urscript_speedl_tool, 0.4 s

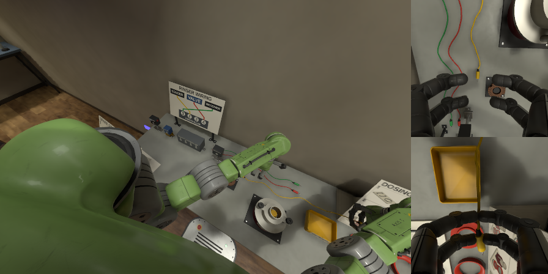R 681 737 67, 0 100 0, 49 0 87, 0, tips 18 -8 131, 18 5 131, -18 11 129, -18 -12 130. L 278 697 301, 0 100 0, -50 0 -87, 31, tips 18 24 130, 18 -24 130, -18 -23 130, -18 23 131. Base. Camera 872, 0 80 60, 100 0 0

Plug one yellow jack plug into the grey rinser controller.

speedl(in_tool([-0.080, -0.005, -0.025, 0.00, 0.00, 0.00]), a=5) # right
rq_move(254) # right
set_thumb([0.000, 0.000, 0.000]) # right
set_index([0.000, 0.000, 0.000]) # right
set_middle([0.000, 0.000, 0.000]) # right
set_ring([0.000, 0.000, 0.000]) # right
speedl(in_tool([-0.001, -0.001, -0.001, 0.00, 0.00, 0.00]), a=5) # left
rq_move(192) # left
set_thumb([0.000, 0.000, 0.000]) # left
set_index([0.000, 0.000, 0.000]) # left
set_middle([0.000, 0.000, 0.000]) # left
set_ring([0.000, 0.000, 0.000]) # left
set_base([0.000, 0.000, 0.000])
